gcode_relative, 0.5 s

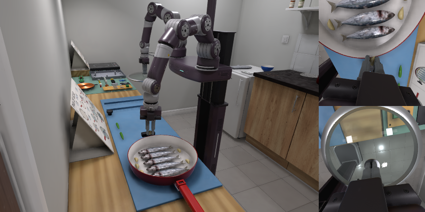R 216 -463 170, 0 0 -100, 0 -100 0, 5. L 450 351 88, 1 -1 -100, 94 -33 2, 14. Base. Camera 731 1153 577, -35 -85 -39, -93 37 2

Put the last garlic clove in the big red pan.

T1 G91 G1 X0.2 Y0.4 Z0.1 A0.0 B0.0 C0.0 S0.0
T2 G91 G1 X-91.8 Y116.0 Z-33.3 A0.3 B0.0 C16.3 S11.5
